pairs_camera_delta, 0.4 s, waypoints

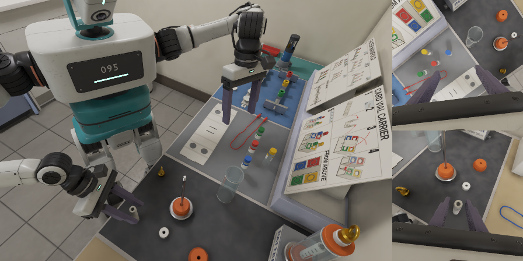R -184 248 623, 56 61 56, -13 73 -67, 41. L 138 -51 658, 2 79 61, -84 34 -42, 96. Base. Camera 1514, 10 -67 -74

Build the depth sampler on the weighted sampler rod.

R: position x=-1 y=+11 z=+11 rotation rx=-0.1 ry=+0.0 rz=+0.0 | L: position x=+0 y=+0 z=+0 rotation rx=+0.3 ry=-0.4 rz=-0.3 | base forward=+0 left=+0 turn_left=+0.0
